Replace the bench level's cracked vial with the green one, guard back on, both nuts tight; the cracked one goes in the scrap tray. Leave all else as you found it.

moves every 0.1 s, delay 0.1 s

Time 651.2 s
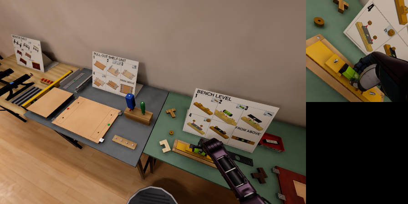C550 R567679310496598480535521592013t513526604i520552605m505552605r491536547l482535543e581619233

R498504496515500494500
R498504497512500495500
R498505497507500497500
R498503499504500498500
hold
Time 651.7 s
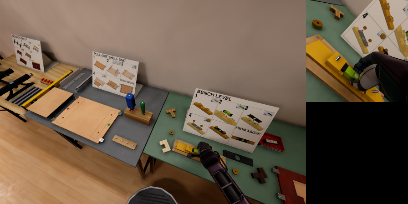C550 R567681309503600498535500594013t513526604i520552605m505552605r491536547l482535543e578620225

R499500500
hold
hold
Rt501511497i500496499m500495498
Rt500499500i500499500m500499500
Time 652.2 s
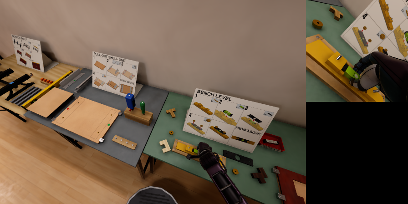C550 R567681309504600500535498594013t513526604i520552605m505552605r491536547l482535543e577621225

Rt500498500i500502500m500502500
R499500500t500497500i500503500m500503500
hold
hold
R500494500t500489500i500512500m500512500r500500501l500499501
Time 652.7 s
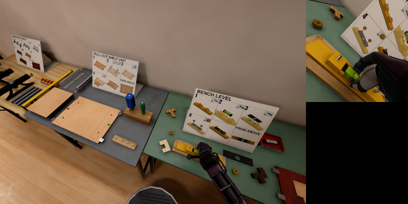C550 R567681309504600500535498594020t513523604i520555605m505555605r491536547l482535543e577621225

R500483500t500484500i500516500m500516500r500498505l500498505
R510473499r500499503l500499503
R527467498500500501500m500508500r500498505l501498503
R545472497t500497500r500499504l501499503e540472495
R556484495499501501500
